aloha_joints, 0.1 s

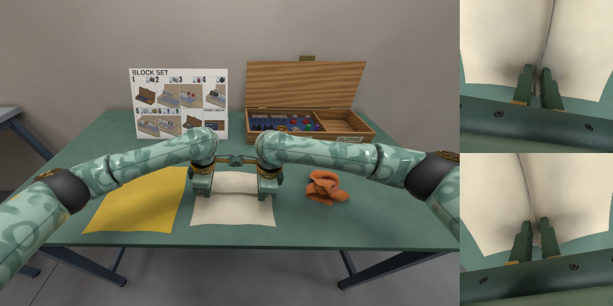R joints 84 30 -89 101 108 -103 19, 467 -104 873, 1 1 -100, 100 -8 1, 13. L joints 74 21 -76 94 108 -119 14, 479 74 873, -1 1 -100, -100 8 1, 12. Torso joints 302. Base. Head 0 43. Camera 162 0 1343, 73 0 -68, 0 -100 0
[1.295, 0.374, -1.325, 1.641, 1.887, -2.078, 0.247, 0.11, 1.463, 0.516, -1.559, 1.768, 1.884, -1.798, 0.329, 0.12, 0.302, 0.000, 0.000, 0.000, -0.002, 0.750]

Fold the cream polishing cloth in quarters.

[1.292, 0.372, -1.325, 1.633, 1.891, -2.078, 0.242, 0.11, 1.458, 0.516, -1.559, 1.765, 1.878, -1.794, 0.326, 0.11, 0.302, 0.000, 0.000, 0.000, 0.000, 0.750]
